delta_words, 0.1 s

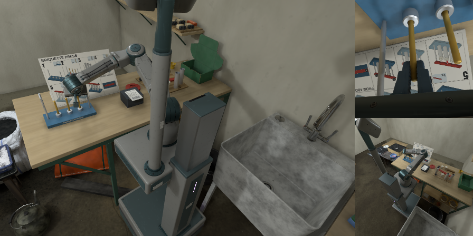R -503 736 995, -28 74 61, -92 -1 -40, 9. Base. Camera 866, 7 65 76, 99 -11 0

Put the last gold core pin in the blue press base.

R down 11 tipaway 0 close 9 B500500500
